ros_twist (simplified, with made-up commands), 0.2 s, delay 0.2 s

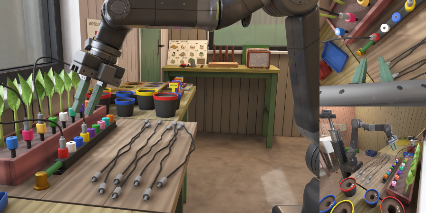R 679 11 152, 38 13 -92, -69 -62 -38, 24. Base. Camera 522 716 314, -2 -98 -22, -100 2 0

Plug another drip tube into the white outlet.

twist: {linear: {x: -0.047, y: -0.009, z: -0.064}, angular: {x: 0.77, y: 0.47, z: -0.55}}
gripper: {position: 0.024}
cmd_vel: {linear: {x: 0.000, y: 0.000}, angular: {z: 0.00}}
